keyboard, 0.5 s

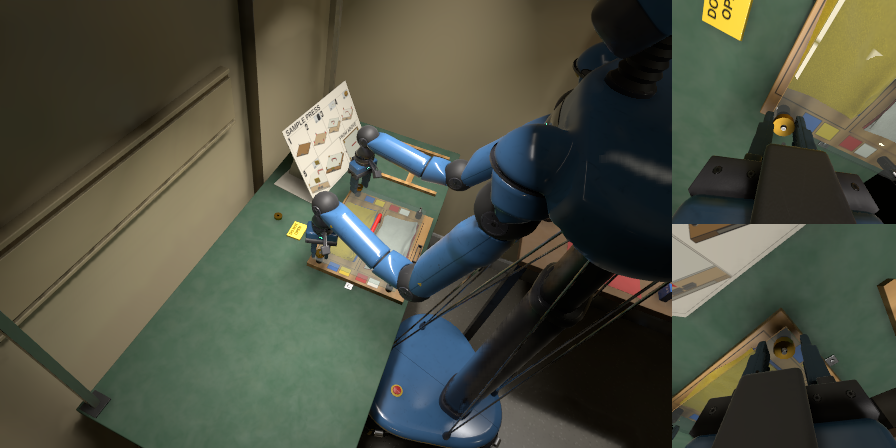R 181 1023 1077, 1 100 0, 78 0 62, 45. L 44 1024 760, 0 100 0, 100 0 -9, 29. Base. Camera 1069, 7 75 65, 100 -9 0

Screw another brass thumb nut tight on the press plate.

L> e43 x7
